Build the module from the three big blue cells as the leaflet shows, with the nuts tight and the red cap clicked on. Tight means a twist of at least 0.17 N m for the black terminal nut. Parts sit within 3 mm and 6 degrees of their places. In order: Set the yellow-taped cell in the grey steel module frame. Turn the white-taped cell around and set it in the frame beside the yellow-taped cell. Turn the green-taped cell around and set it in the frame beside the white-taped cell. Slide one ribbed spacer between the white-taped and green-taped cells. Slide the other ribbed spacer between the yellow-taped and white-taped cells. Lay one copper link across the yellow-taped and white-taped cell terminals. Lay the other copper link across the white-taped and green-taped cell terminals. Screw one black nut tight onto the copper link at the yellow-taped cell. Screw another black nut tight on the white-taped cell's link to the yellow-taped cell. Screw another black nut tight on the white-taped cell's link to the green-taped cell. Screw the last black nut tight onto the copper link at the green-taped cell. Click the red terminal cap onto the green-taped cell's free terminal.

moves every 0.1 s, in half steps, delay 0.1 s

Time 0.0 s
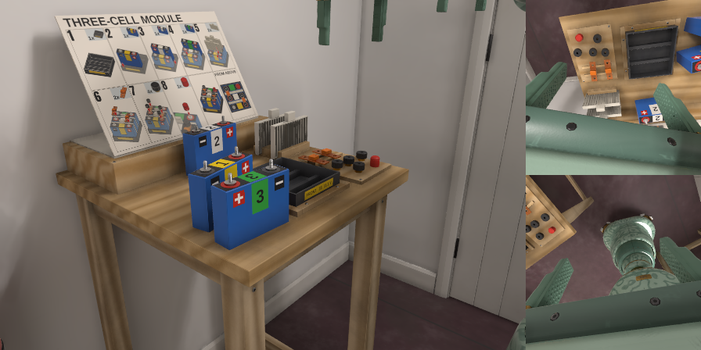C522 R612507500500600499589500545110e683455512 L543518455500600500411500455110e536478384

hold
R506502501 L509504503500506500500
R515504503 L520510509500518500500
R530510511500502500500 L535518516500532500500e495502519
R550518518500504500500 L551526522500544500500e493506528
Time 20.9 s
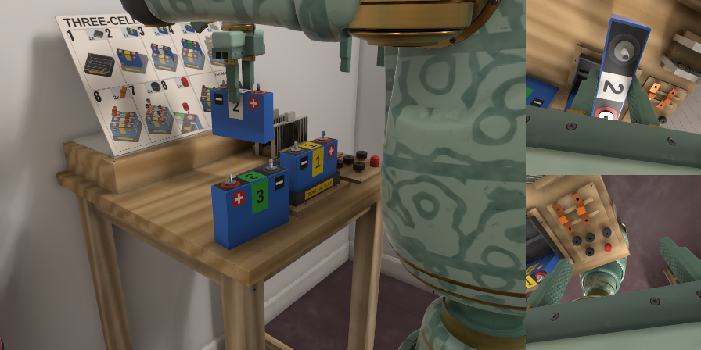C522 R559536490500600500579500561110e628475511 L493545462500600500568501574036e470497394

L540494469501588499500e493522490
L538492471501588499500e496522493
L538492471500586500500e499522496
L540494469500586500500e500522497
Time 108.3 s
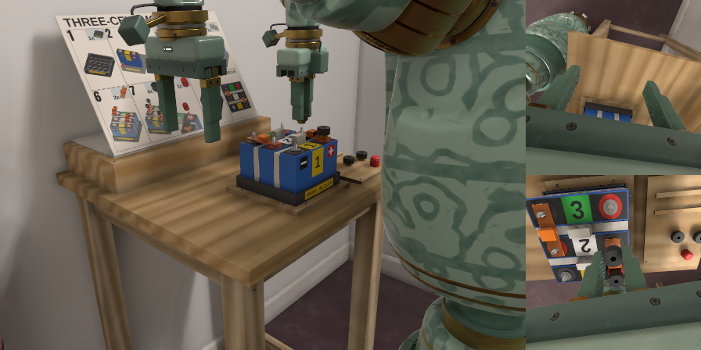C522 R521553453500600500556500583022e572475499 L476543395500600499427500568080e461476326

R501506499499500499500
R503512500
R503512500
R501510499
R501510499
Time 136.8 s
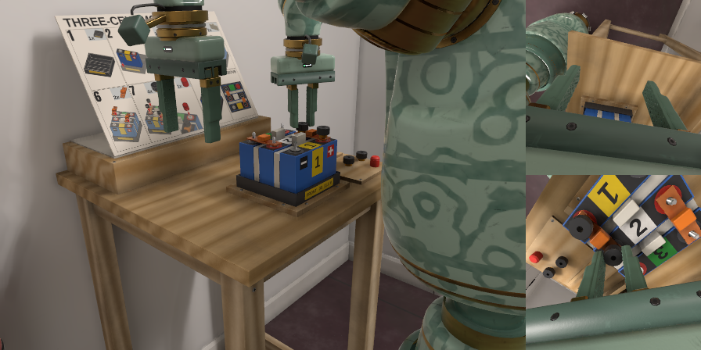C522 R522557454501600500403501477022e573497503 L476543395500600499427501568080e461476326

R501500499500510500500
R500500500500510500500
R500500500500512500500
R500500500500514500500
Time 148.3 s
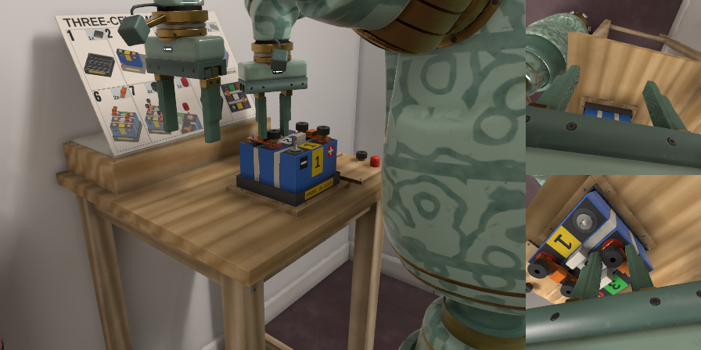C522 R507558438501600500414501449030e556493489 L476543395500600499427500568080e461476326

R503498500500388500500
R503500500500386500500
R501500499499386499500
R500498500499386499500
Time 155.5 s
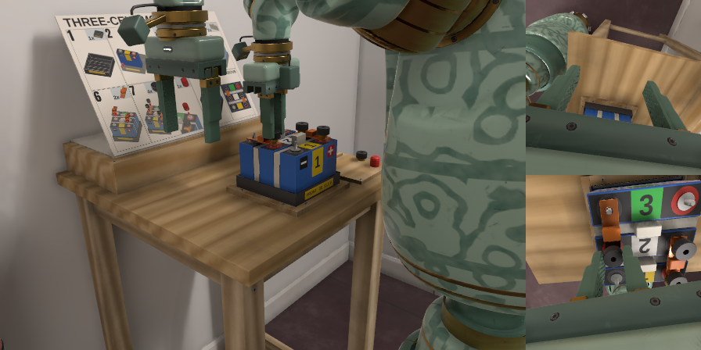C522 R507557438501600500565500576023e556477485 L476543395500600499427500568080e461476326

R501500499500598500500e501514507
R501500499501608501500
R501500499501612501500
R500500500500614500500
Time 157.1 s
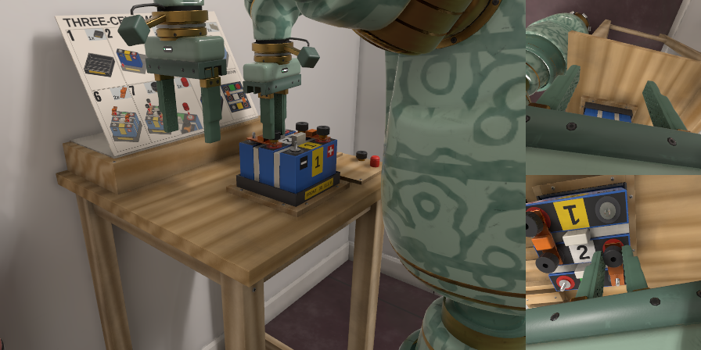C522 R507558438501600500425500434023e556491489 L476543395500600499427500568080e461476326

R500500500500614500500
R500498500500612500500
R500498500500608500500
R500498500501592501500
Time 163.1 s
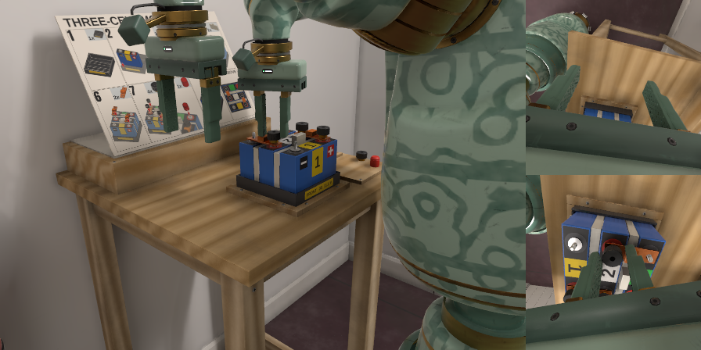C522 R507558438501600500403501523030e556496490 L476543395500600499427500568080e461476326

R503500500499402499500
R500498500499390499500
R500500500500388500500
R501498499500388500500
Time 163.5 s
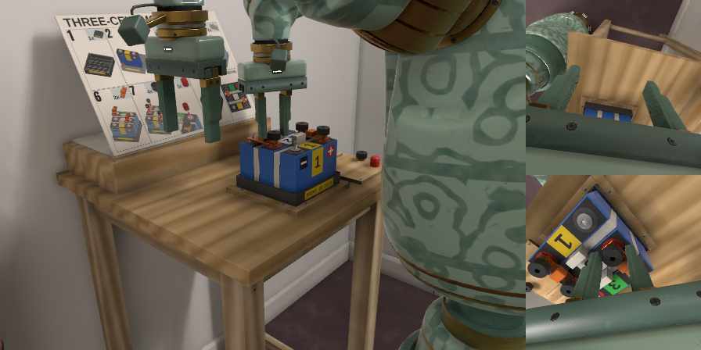C522 R507558438501600500414501450030e556491489 L476543395500600499427501568080e461476326

R503498500500384500500
R503498500499386499500
R500498500499386499500
R500500500499388499500
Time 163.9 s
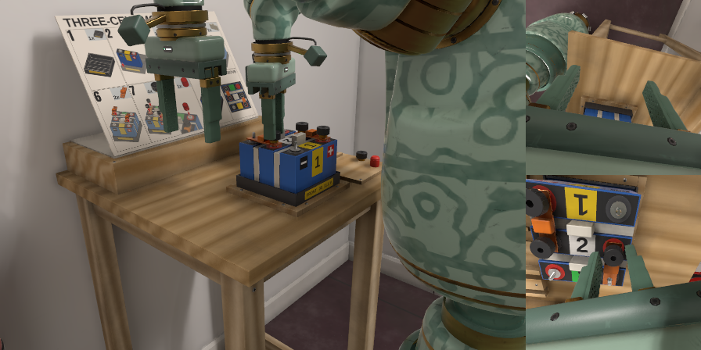C522 R507557438501600500480500402030e556486488 L476543395500600499427501568080e461476326

R501500499499386501500
R501500499499386501500
R500498500499386499500
R500498500499388499500
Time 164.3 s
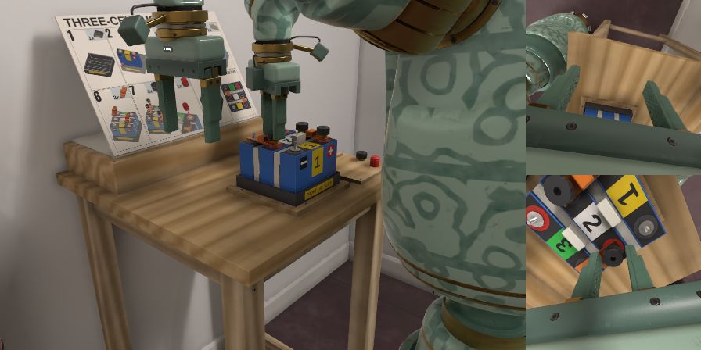C522 R507558438501600500560499420030e556482487 L476543395500600499427501568080e461476326

R500498500500386500500
R503498500500386500500
R503500500499386499500
R500498500499388499500
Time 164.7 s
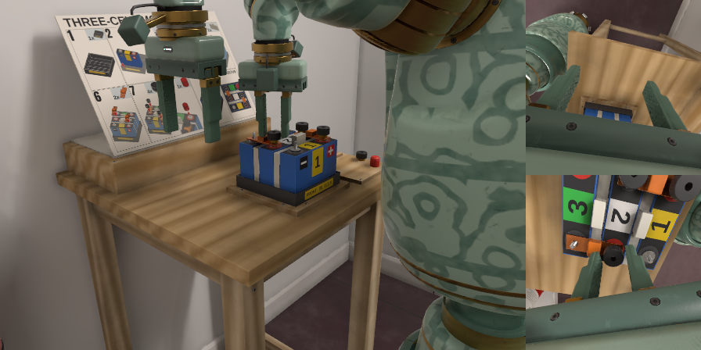C522 R507557438501600500600499490030e556479486 L476543395500600499427500568080e461476326

R500500500499386499500
R500500500500388500500
R501498499500394500500
R501498499499410499500
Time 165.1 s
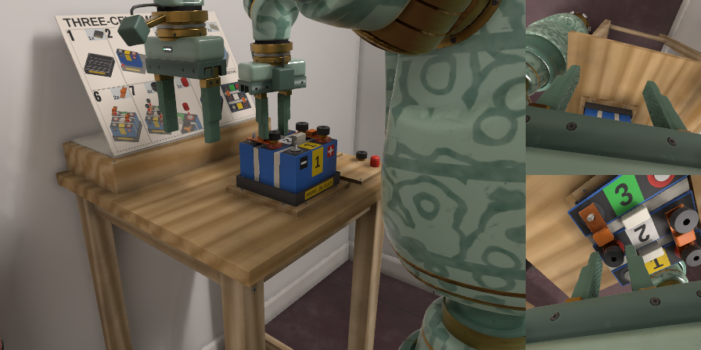C522 R507557438501600500575499566030e556477485 L476543395500600499427501568080e461476326

R500500500499436499470
R500500500500488500500
R500498500501538501500
R500498500501578501500
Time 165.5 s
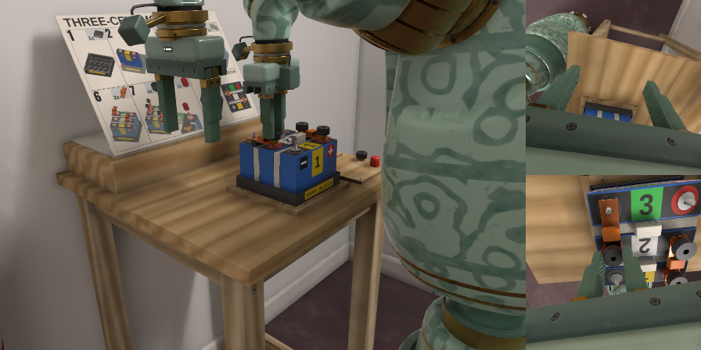C522 R507557438501600500565499576023e556476484 L476543395500600499427501568080e461476326

R500498500501600501500
R500498500500608500500e502514509
R500498500500610500500
R500498500501612501500
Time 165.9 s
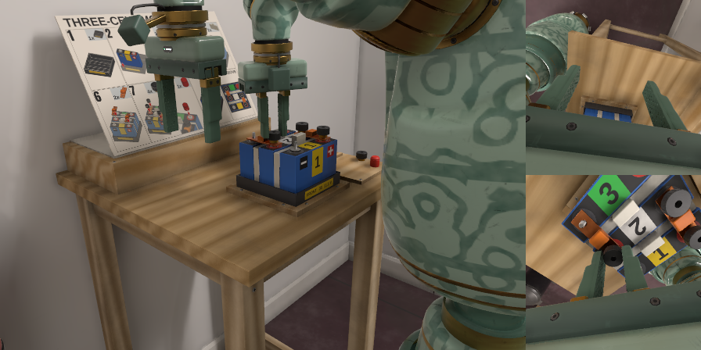C522 R507557438501600500600499510023e556479486 L476543395500600499427501568080e461476326

R500498500501616501500
R500498500501614501500
R500498500501614501500
R500498500501612501500e501520507
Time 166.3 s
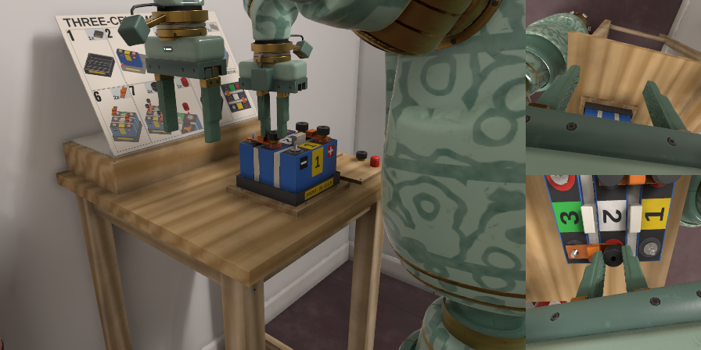C522 R507557438501600500573499432023e556482487 L476543395500600499427500568080e461476325

R500498500501614501500
R500498500501614501500
R500498500501614501500
R500498500501616501500
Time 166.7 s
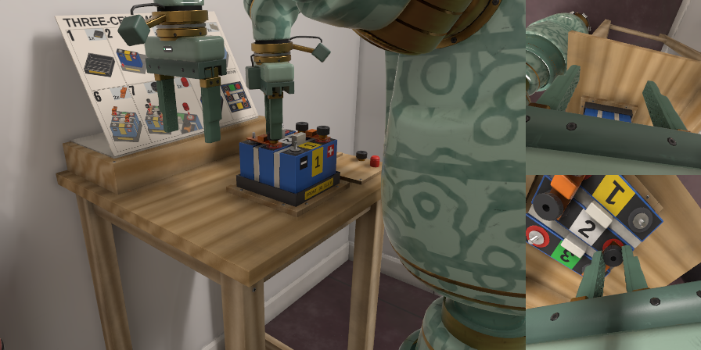C522 R507558438501600499499499400023e556486488 L476543395500600499427500568080e461476326

R500498500503614500500
R500498500503612500500
R500498500501614501500
R500498500501614501500
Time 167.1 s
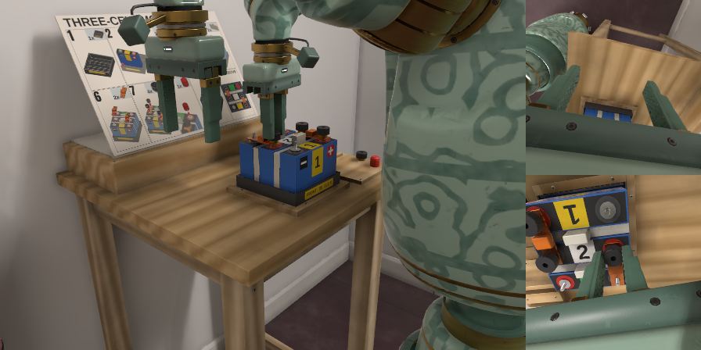C522 R507558438501600500425501434023e556490489 L476543395500600499427500568080e461476326

R500498500500614500500
R500498500500612500500
R500498500501606501500e500530503
R500498500501590501500
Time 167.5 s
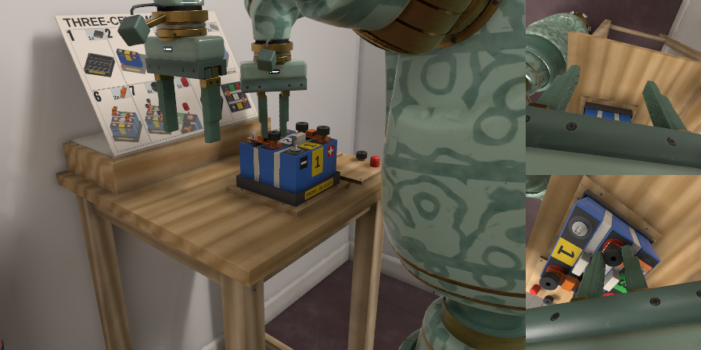C522 R507558438501600500400501510023e556495490 L476543395500600499427501568080e461476326

R500498500500568500500
R500498500500538500500
R500498500500514500500
hold
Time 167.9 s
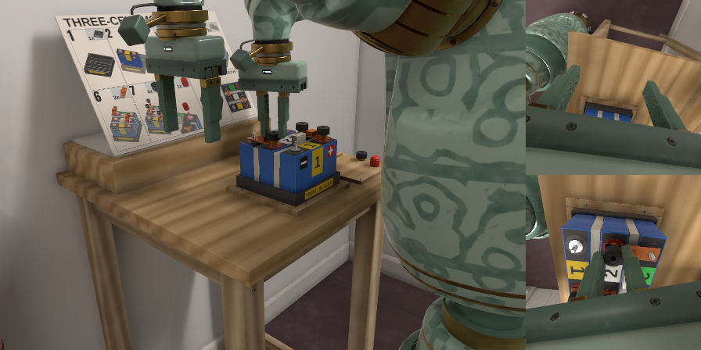C522 R507558438501600500409501541023e556498490 L476543395500600499427500568080e461477325

hold
R500498500500476500510
R500498500500450500507
R501500499500426500500
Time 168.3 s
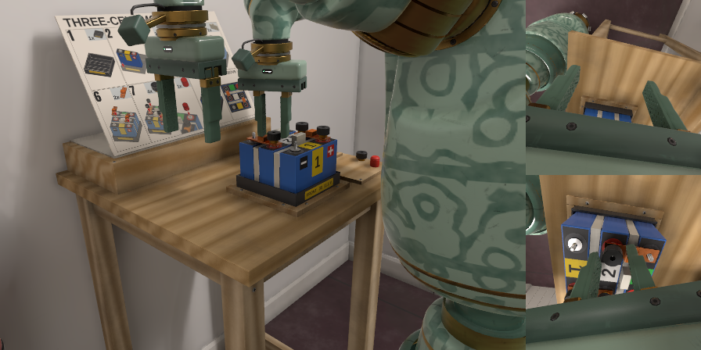C522 R507557438501600500403501525032e556496490 L476543395500600499427501568080e461477326

R501500499500408500500
R501498499499400499500
R501500499499398499500
R501500499499394499500
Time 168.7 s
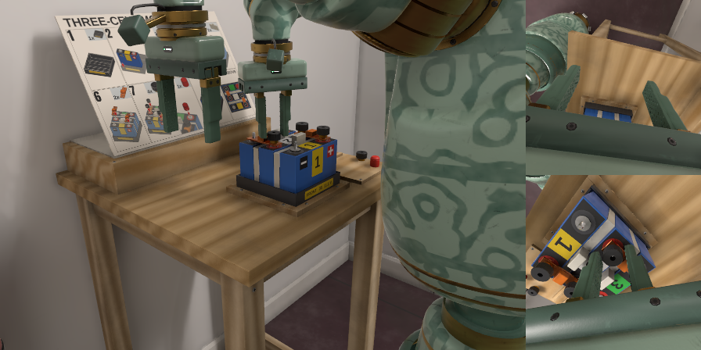C522 R507558438501600500410501457030e556492489 L476543395500600499427501568080e461477326

R503500500500394500500
R500498500499394501500
R500498500497394500500
R500498500499396499500
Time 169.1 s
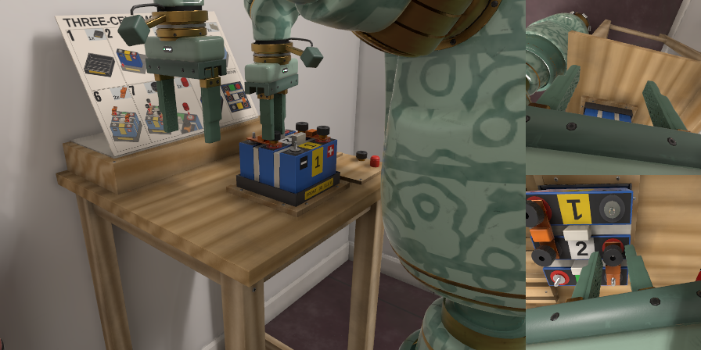C522 R507558438501600500467500406030e556487488 L476543395500600499427501568080e461477326

R503498500500396500500
R501498499500396500500
R503500500500396500500
R500500500499396499500
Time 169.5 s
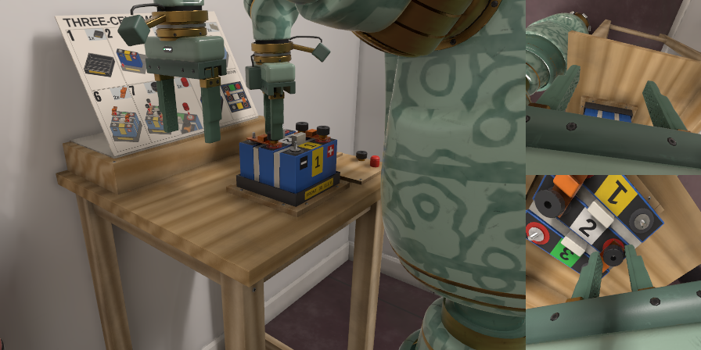C522 R507557438501600500542500409030e556483487 L476543395500600499427501568080e461477326

R500500500499396499500
R500498500500396500500
R501498499500396500500
R501498499499398499500
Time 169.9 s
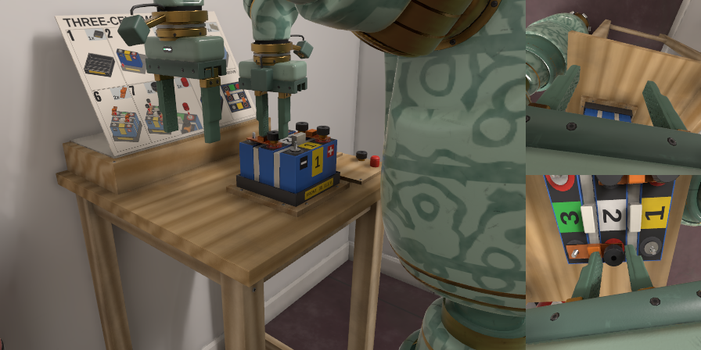C522 R507557438501600500593499463030e556480486 L476543395500600499427501568080e461477326

R500498500499400499500
R500500500499416499500
R501500501500444500470
R503498500500508500500
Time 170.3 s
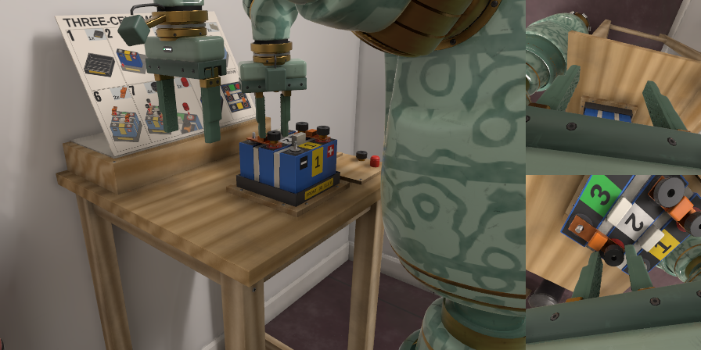C522 R507557438501600500598499522023e556478485 L476543395500600499427501568080e461477326

R500498500500572500500
R500498500501604501500
R500498500501610501500
R500498500501610501500
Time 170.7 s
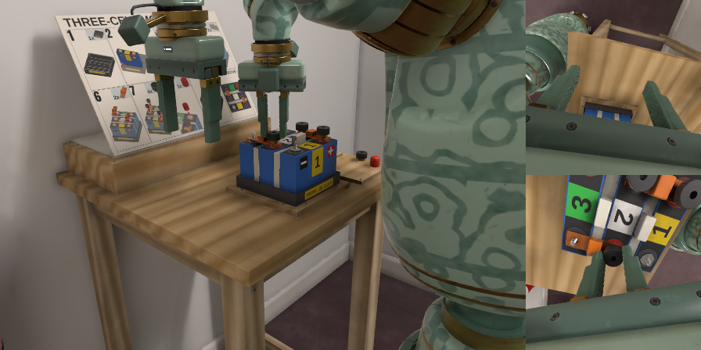C522 R507558438502600500591499460023e556480486 L476543395500600499427500568080e461477325

R500498500501608501500
R500498500501608501500e502520509
R500498500501608501500
R500498500501610501500
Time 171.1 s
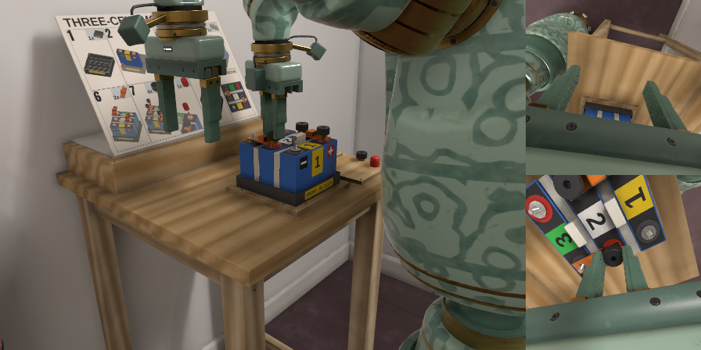C522 R507558438502600500535499406023e556484487 L476543395500600500427500568080e461476325

R500498500501608501500
R500498500501610501500
R500498500501608501500
R500498500503608500500
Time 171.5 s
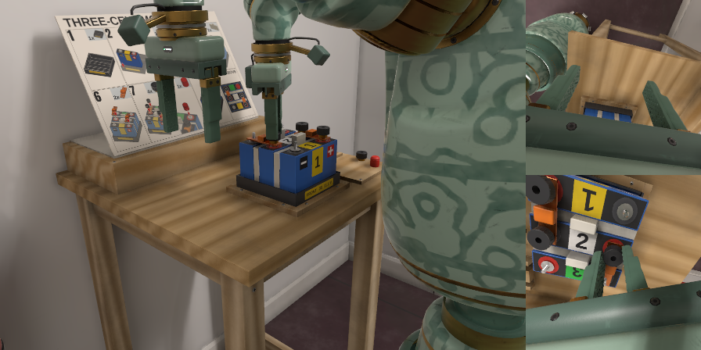C522 R507558438501600499457500410023e556488489 L476543395500600499427500568080e461476326

R500498500503606500500
R500498500501588501500
R500498500501566501500
R500498500500550500500
